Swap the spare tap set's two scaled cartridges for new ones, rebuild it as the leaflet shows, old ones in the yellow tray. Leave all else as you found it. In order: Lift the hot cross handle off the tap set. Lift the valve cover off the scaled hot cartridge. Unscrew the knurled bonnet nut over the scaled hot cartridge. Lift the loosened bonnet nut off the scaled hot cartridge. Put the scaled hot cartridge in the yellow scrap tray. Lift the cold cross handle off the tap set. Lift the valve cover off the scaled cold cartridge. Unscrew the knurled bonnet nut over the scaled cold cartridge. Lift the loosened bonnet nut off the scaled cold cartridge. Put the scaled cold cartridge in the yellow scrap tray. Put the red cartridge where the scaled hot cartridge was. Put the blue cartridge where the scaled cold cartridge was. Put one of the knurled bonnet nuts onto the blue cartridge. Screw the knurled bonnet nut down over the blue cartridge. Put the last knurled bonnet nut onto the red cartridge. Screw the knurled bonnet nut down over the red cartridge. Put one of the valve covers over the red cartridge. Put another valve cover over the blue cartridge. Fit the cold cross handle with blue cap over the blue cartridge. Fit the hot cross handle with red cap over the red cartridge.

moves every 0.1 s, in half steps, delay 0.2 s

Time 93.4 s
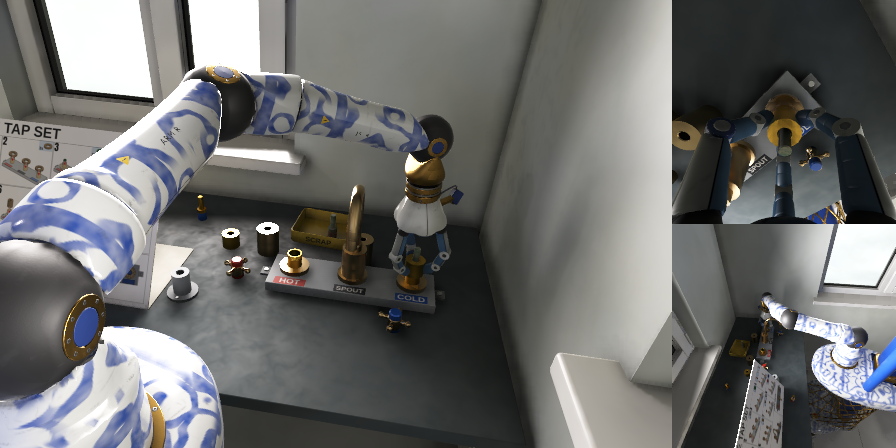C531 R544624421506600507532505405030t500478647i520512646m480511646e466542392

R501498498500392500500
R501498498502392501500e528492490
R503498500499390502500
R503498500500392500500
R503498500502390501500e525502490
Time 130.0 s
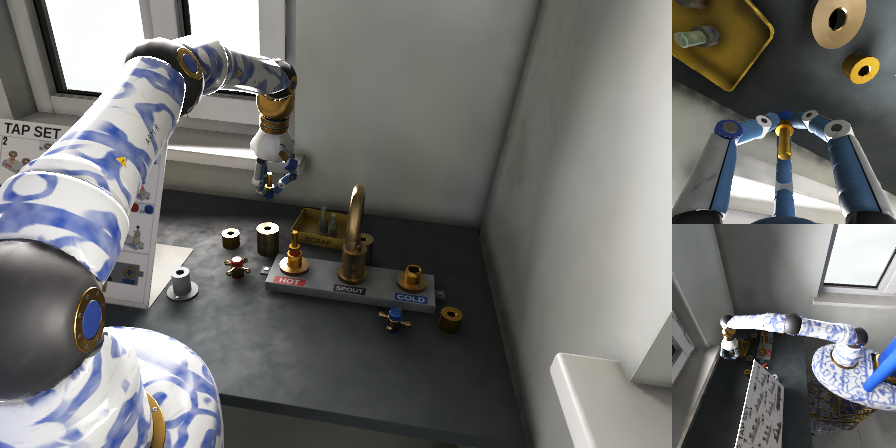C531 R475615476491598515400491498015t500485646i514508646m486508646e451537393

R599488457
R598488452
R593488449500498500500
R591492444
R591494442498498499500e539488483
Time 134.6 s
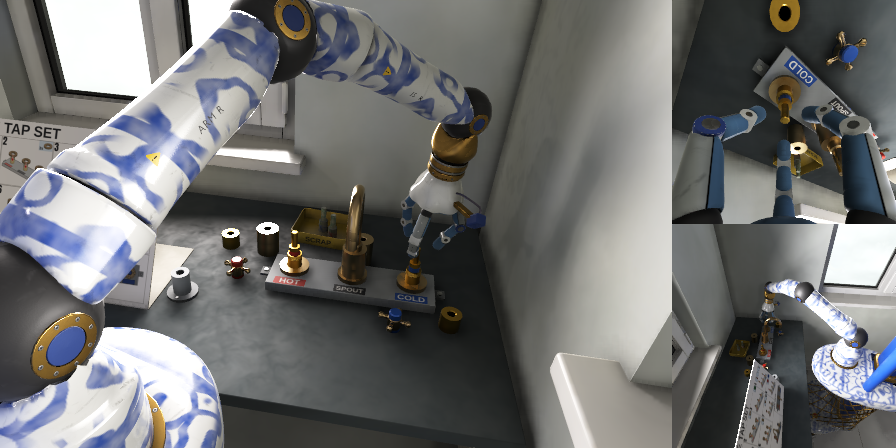C531 R545609421493599513400493503048t500468647i528516646m472516646e483520375

R535502475491534498500
R538514469491534498500
R537524458491534498500
R532530451491532498500
R525534450491532498500
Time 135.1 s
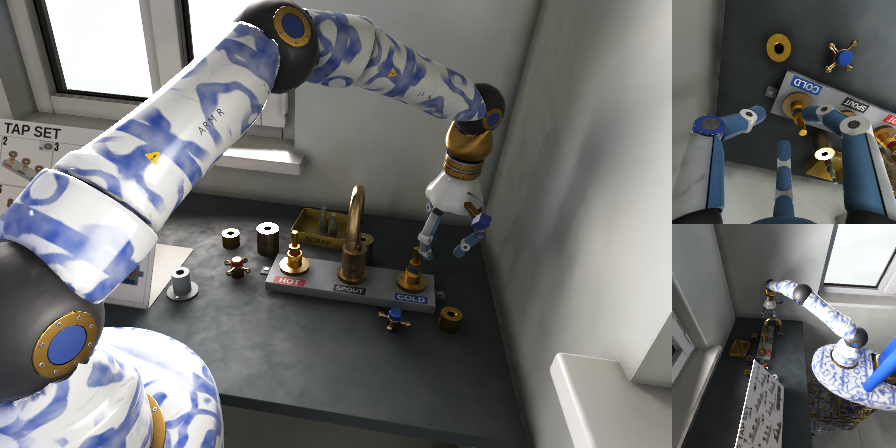C531 R554611413498600506406496535048t500468647i528516646m472516646e485525377

R517538454491534498500
R509538460492534501500
R503536466492534501500
R501534474492534501500
R498528485490532502500e501532514
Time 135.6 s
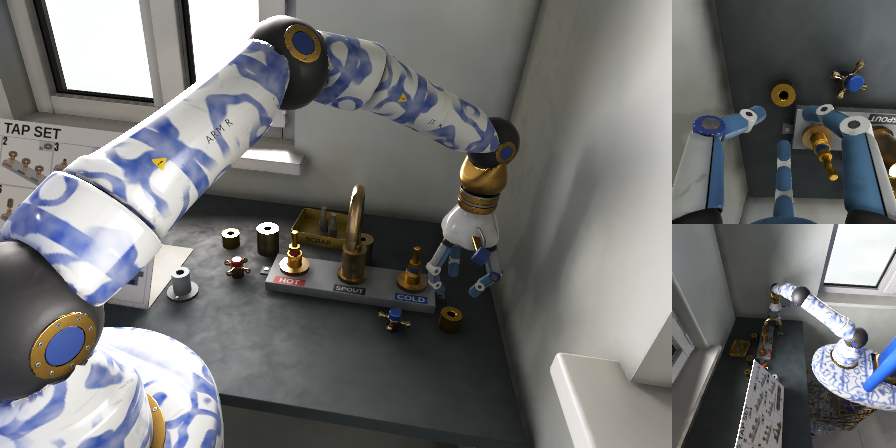C531 R559621401500600499423500563048t500468647i528516646m472516646e487529378

R498524490490534502500
R500518497493532502500
R498508499496518502500
hold
hold
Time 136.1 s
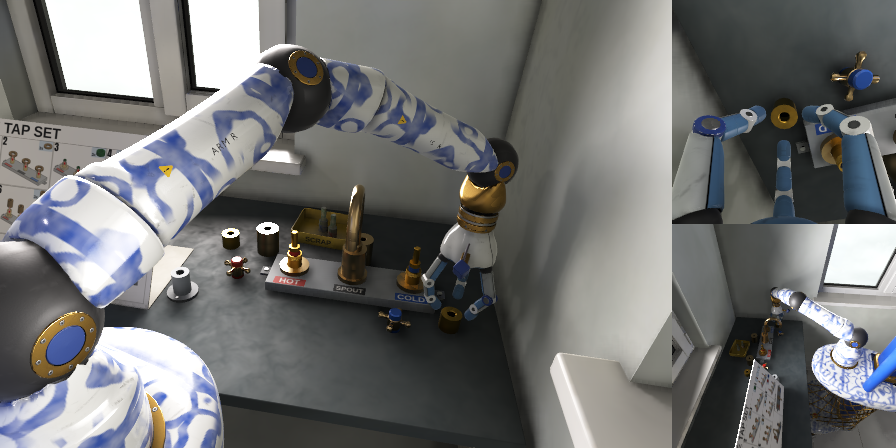C531 R558627399496600492443504582048t500468647i528516646m472516646e488536380

R500500500
R500502500500500500500
R500510500
R502520501t500503500i498499500m502499500
R502528501t500505500i496498500m504498500
R500532500t500505500
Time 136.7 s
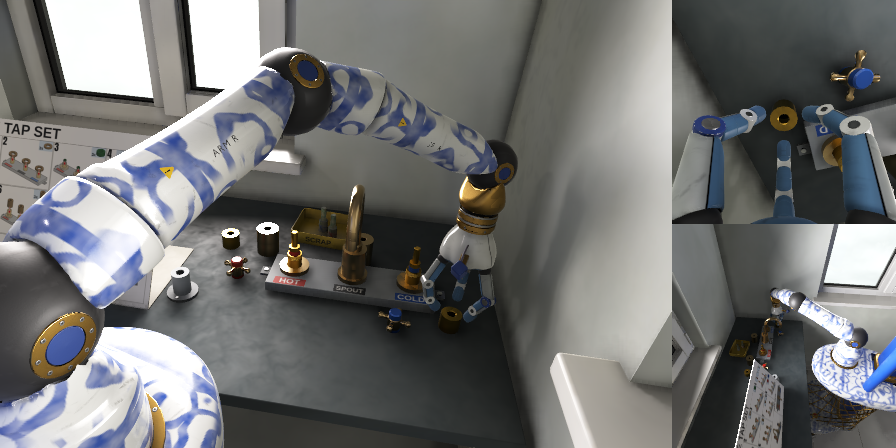C531 R558628399496600492443504582048t500468647i528516646m472516646e489538380

R501528498t500505500i496498500m504498500
R501520498t500505500i496497500m504498500
R498510499t500505500i496497500m504498500
Rt500503500i499499500m504498500
Ri499499499m501499499
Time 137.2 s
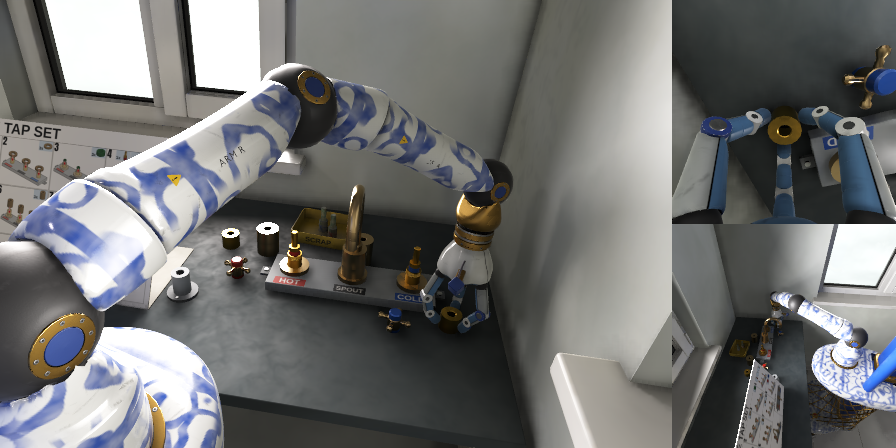C531 R559635399496600492443504582035t500475647i523513647m478513647e490541380

Rt500507497i491495496m508495496
Rt500513494i483490492m516491492
Rt500517492i479488489m520488489
R500496500500498500500t500516493
R502482501500488500500i481488490
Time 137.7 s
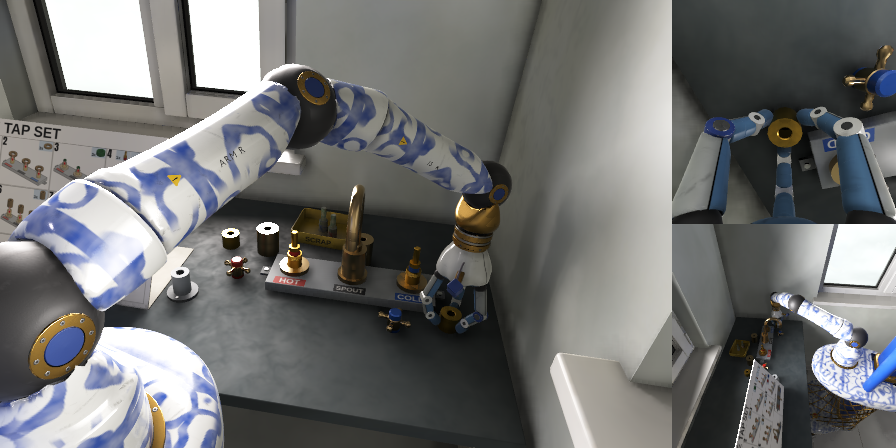C531 R558635399496600492443504582031t500478646i521513646m479512646e490541381

R502464504500476500500m520489490
R501442514500472500500e490476499
R501426530500472500500e489476498
R496418544500470500500e490476496
R487414555500470500500e489478501
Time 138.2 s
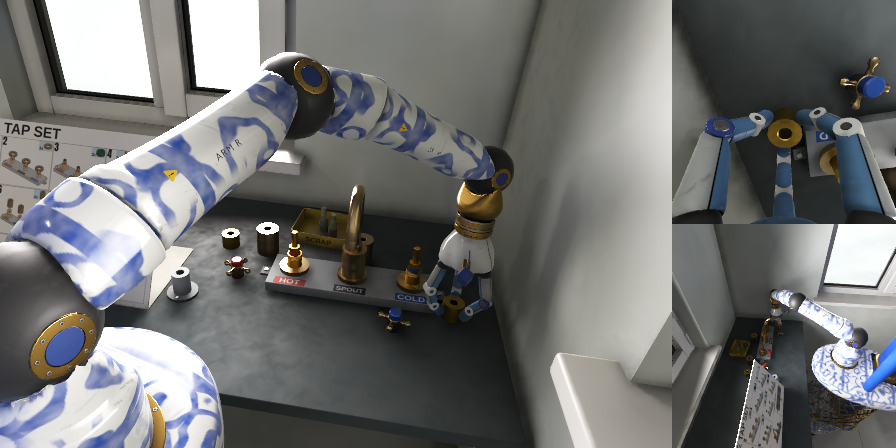C531 R559626401498600492430504571030t500478646i520513646m479512646e488536380

R473424561500472500500
R462436565500472500500
R451458556499470502500
R449482543500470503500
R462506525502472501500
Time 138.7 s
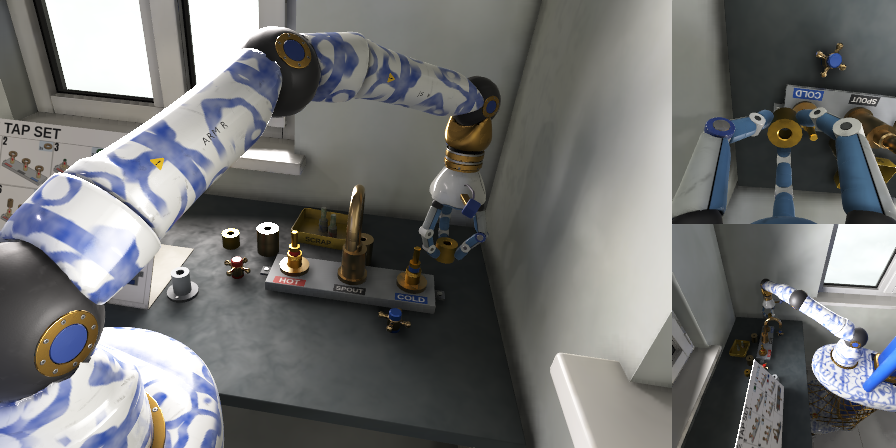C531 R552606417501600491413505548030t500478646i520513646m479512646e482530381

R478518510500474500500
R490516502500484500500
hold
hold
R500498500500500500500i482487490m520490490
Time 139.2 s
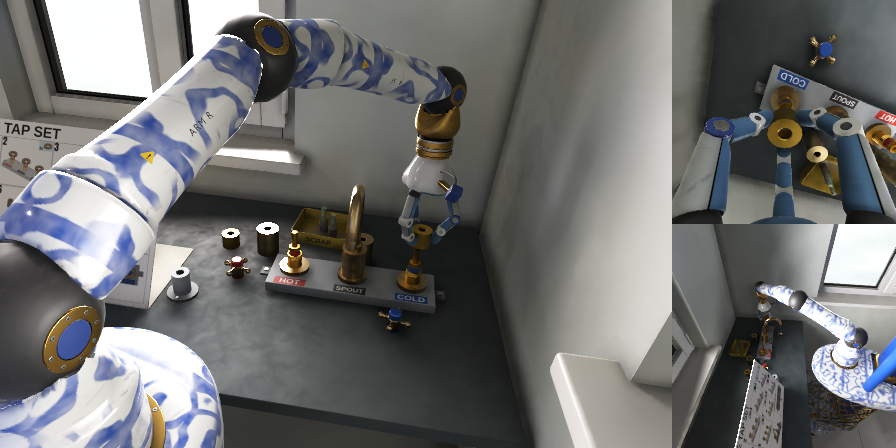C531 R545608422502600491404504529030t500478646i520513646m479512646e478528382

R500502500
R498514499
R498528499
R497536500
R498538499e498518509
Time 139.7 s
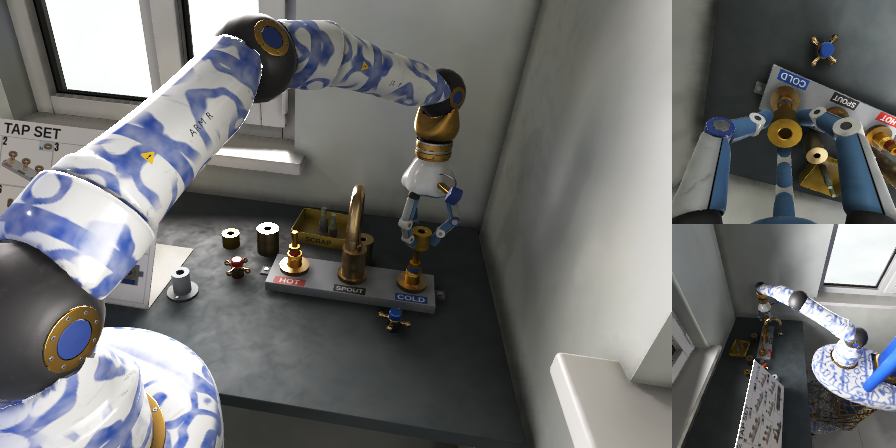C531 R544610421502600491404504529030t500478646i521512646m480512646e478529383

R500540500e499520507
R500538500e502520507
R500532500
R500524500
R501512498
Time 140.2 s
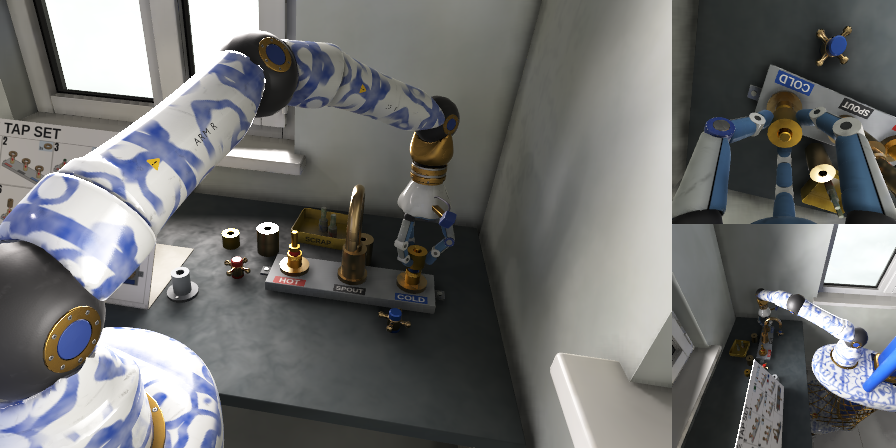C531 R544621421502600491404504529030t500478646i521512646m480512646e478535385

hold
R498500499
hold
R500500500500506500500t500514493i483489491m518490491
R501502498500544500500t500513494i484490492m516491492
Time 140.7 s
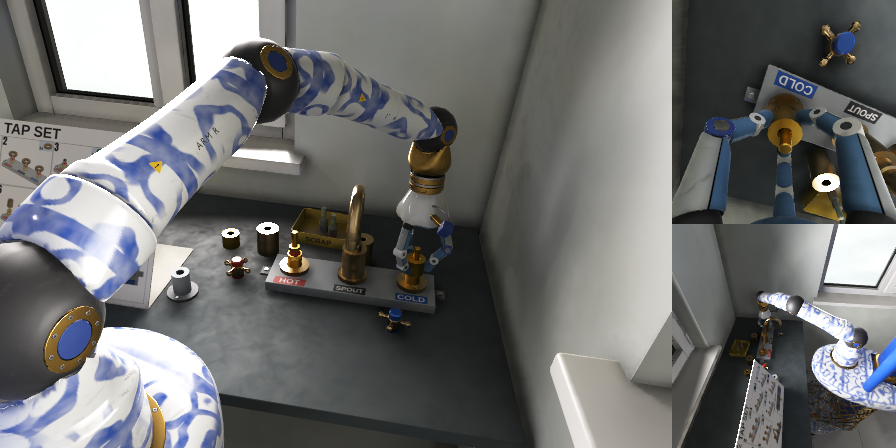C531 R544623422502600492404505529030t500478646i521512646m480512646e478535385

R500502497500586500500t500512495i486491493m515492493
R500500497500604500500t500511496i487492494m514492494e506522505
R500502497500606500500m513493495
R498502499500606500500t500510496i488492495
R498502499500606500500m512493495
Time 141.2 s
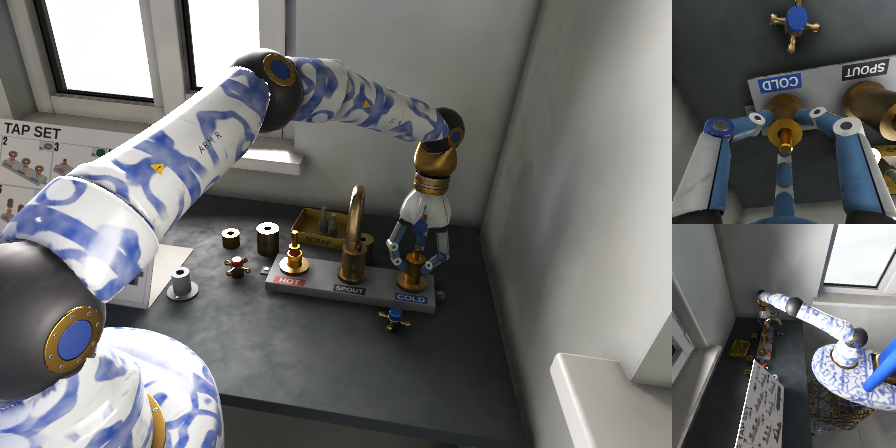C531 R544623421496600493448504586031t500478646i521512646m480512646e480539386

R498502499500608500500e500506503
R498502499500608500500
R498502499500606500500i488493495
R498502499500606500500t500509496e488504508
R497502500500606500500
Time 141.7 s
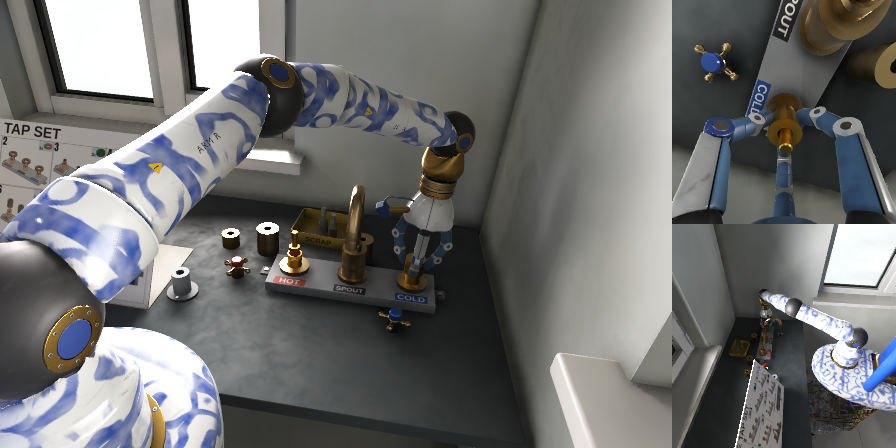C531 R544623421492600500546504589031t500478646i521512646m480512646e479539386

R497502500500608500500m511493495
R497502500500606500500e479500508
R497502500500606500500
R497502500500608500500e474504512
R499502502500608500500
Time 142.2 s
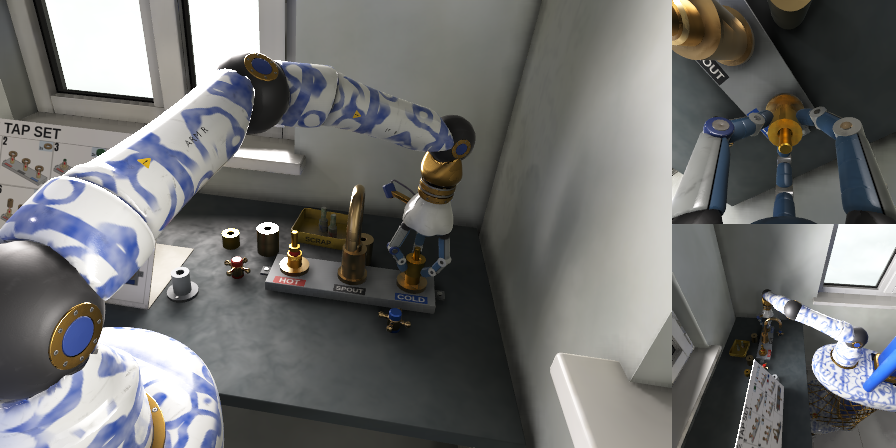C531 R544623421495600507600504508031t500478646i521512646m480513646e474539388

R499500502498606499500
R499500502500606497500e473512513
R499502502501606498500
R500500503500608500500e475520510
R500500503500606500500
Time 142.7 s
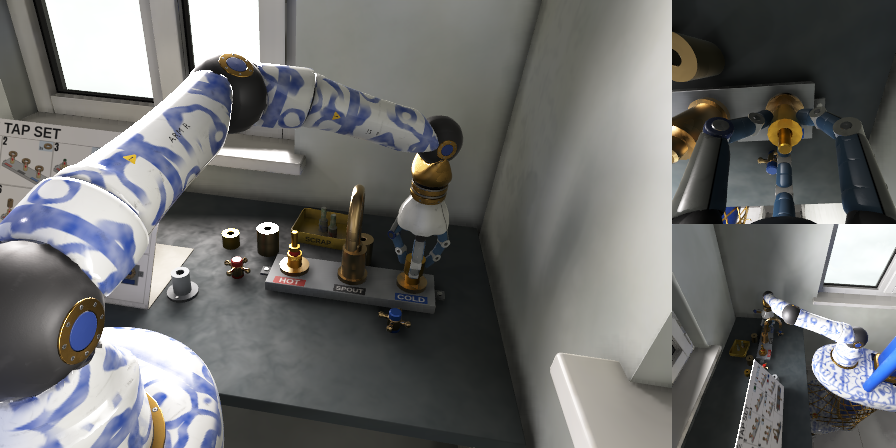C531 R544623421504600508559505419031t500478646i521512646m480512646e467542391

R500502503498606499500
R502502501498606499500e486524507
R502502501500598497500t500507498i491495497m508495497
R502502501501564498500t500502499i497498499m503498499
R500502500500518500500t500499500i501500500m499500500
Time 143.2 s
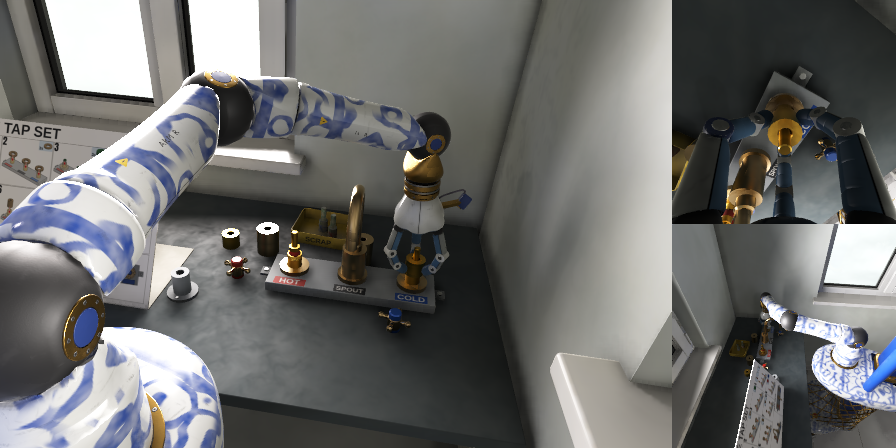C531 R544623422509600501465504407031t500478646i521512646m480512646e463547393

R501502498499462502500t500499500i501501500m499500500
R501500498500416500500t500498500i501501500m498501500e503486497
R501500498502396501500t500497500i502501500
R501498498502392501500t500494500i504502500m496503500e512480492
R503498497500390500500m496503500
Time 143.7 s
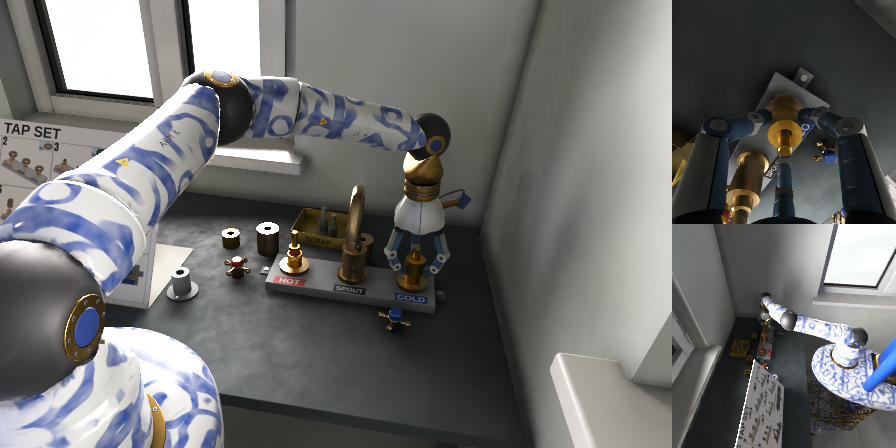C531 R544623422507600506516505401038t500474646i524514646m477514646e464545393

R501500498500392500500m497502500
R501498498500392500500e525486490
R501498498500390503500t500499500
R500500500500390503500
R500500500500394500500e524498491
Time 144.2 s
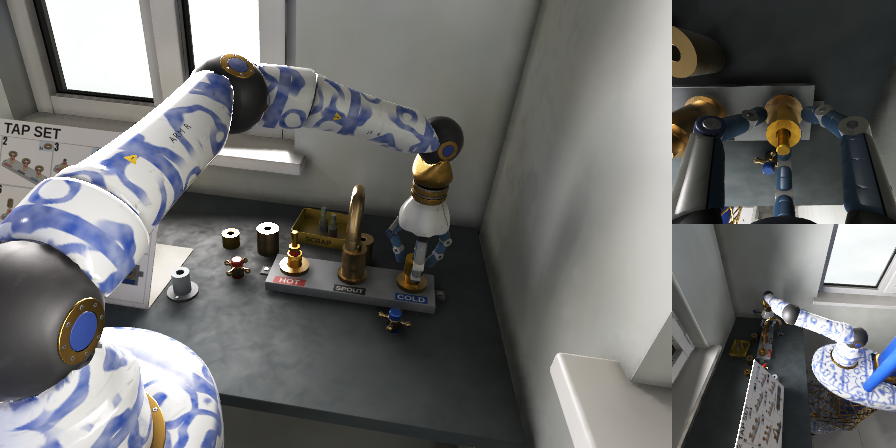C531 R544623422500600509589504455045t500470646i527515647m473516646e470540390

R502498501500392500500
R502498501502392501500
R500500500500392503500e522502490
R500500500500392500500
R502500501500392500500
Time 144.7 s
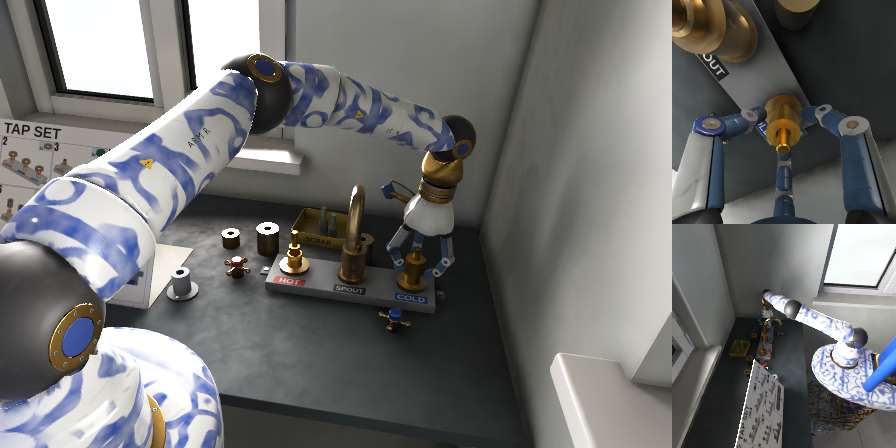C531 R544623421492600504585504553046t500469646i527515647m473516646e477540387

R499498502500392503500e512506495
R499498502500394503500
R500500503500394500500
R500500500500392500500
R498498499500392500500e493494502
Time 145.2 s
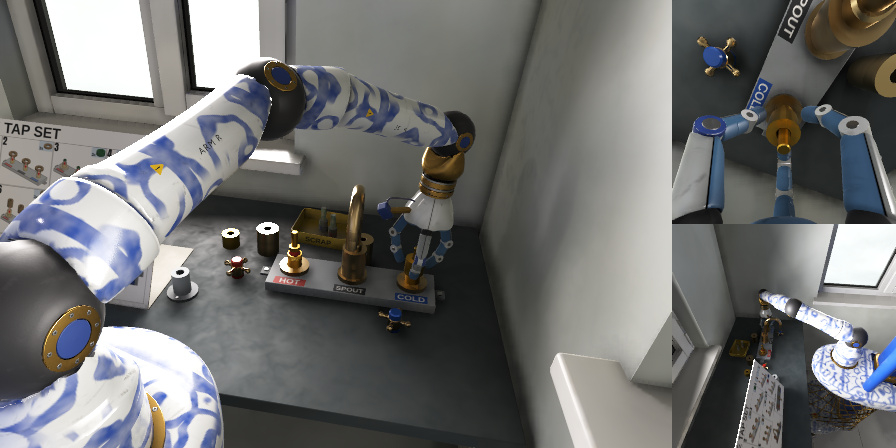C531 R544623422492600495498504600046t500469646i527515647m473516646e480540386

R499498502502392501500
R499500502500394500500
R498500499500394500500e487480499
R497498500500392500500t500502500i498499500m502498500
R497498500500392500500t500504500i496498500m503497500
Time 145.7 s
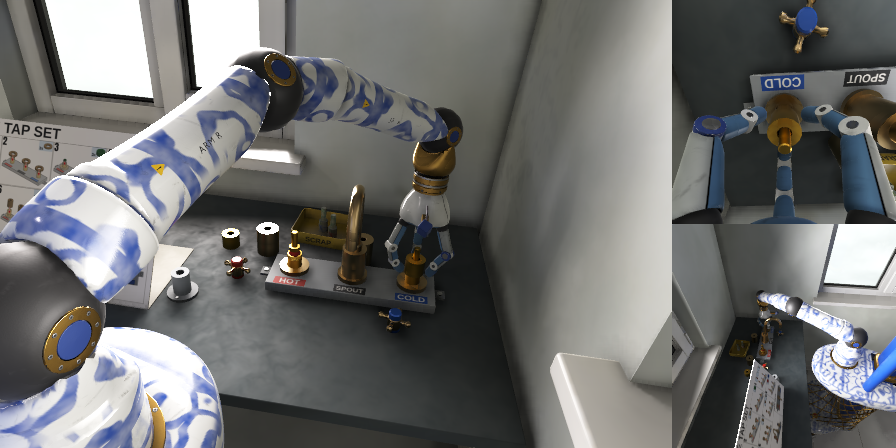C531 R544623421500600491413504550046t500469646i527515647m473516646e479537385

R498498499500400500500m503497500e494474495
R500498500500438500500t500504500i496498500m504498500
R500500500500478500500t500504500i496498500m504498500
Rt500504500i496498500m504498500
Rt500504500i496497500m504498500
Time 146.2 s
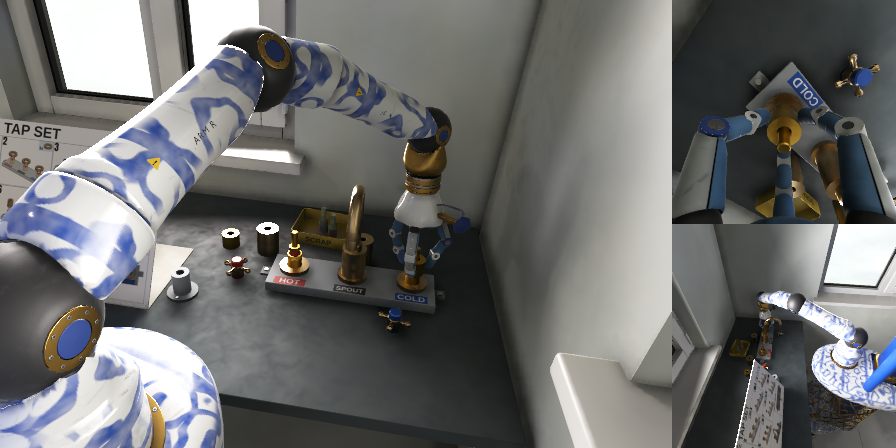C531 R544623422506600493402504483035t500475646i522513647m478513646e477532384

R500500500500508500500t500501500i497498499m503499499
R500500500500546500500t500505498i493495497m507496497
R500500500500586500500t500508496i488493494m511493494
R500500500500604500500t500509496i487494494m512492494e505530510
R501500498500606500500m511493495
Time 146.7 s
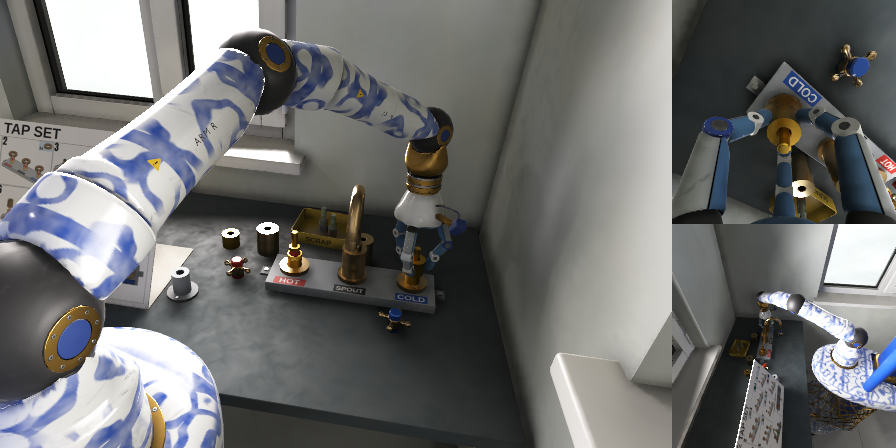C531 R544623422503600492401504517032t500476646i521511647m480512646e478534385

R500500500500608500500
R501500498500608500500
R501500498498606499500e506518502
R501500498500608500500
R501500498500606500500
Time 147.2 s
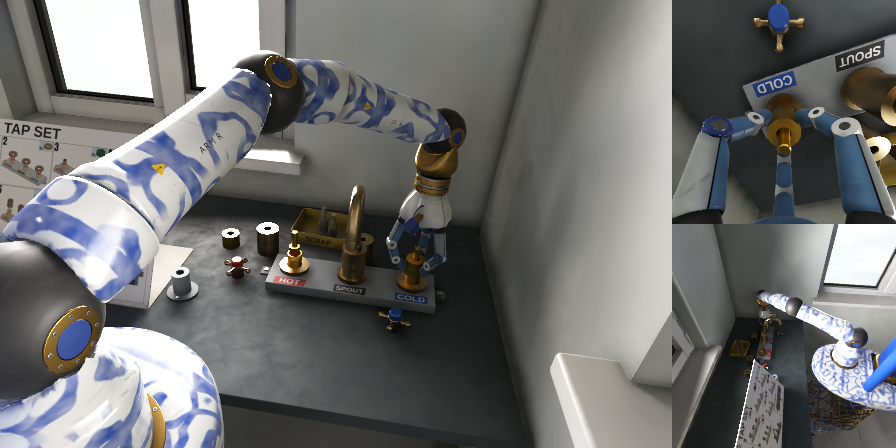C531 R544623422495600493463504593031t500476646i520511646m480512646e480540386

R500500497500606500500e496506505
R500500497500606500500
R498500499500608500500
R498500499500608500500
R498500499498608499500m510492495e481500510
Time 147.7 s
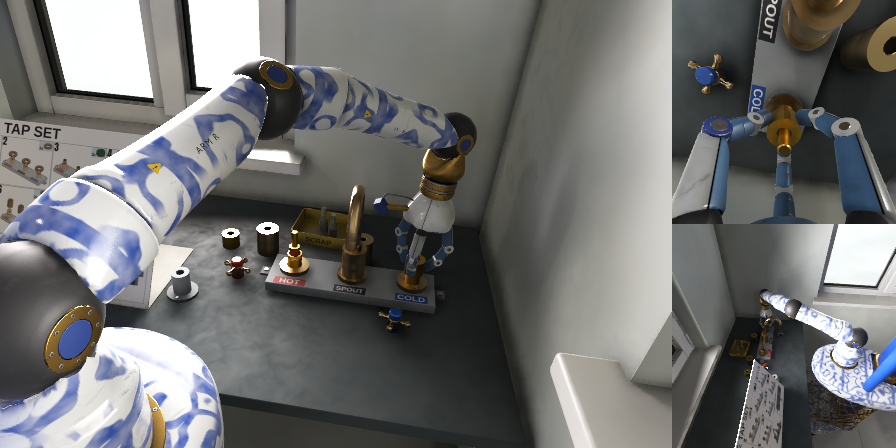C531 R544623421491600502568504573031t500476646i520512646m480512646e479540386

R498500499498606499500
R498500499500608500500
R498500499500606500500e474506512
R498500499500608500500
R497500500498606499500
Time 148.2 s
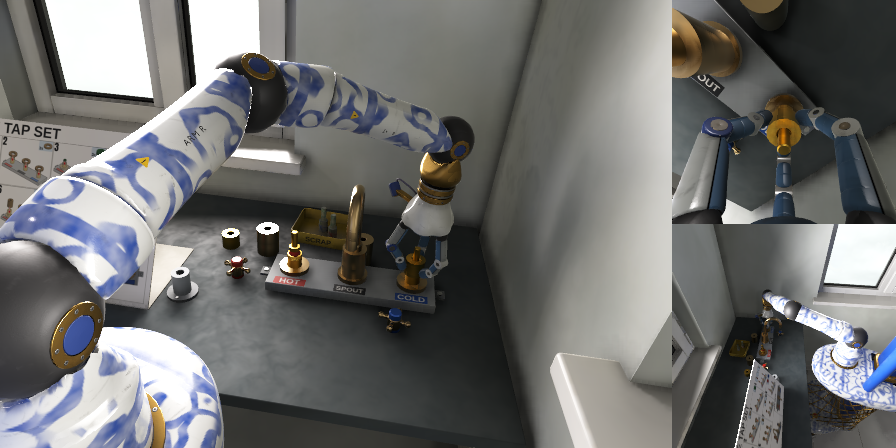C531 R544623421497600508598505480031t500476646i520512646m479512646e473540389

R497500500498606499500e471510512
R497500500500608500500
R497500500500606500500
R499500502498606499500e478520510
R499500502498606499500
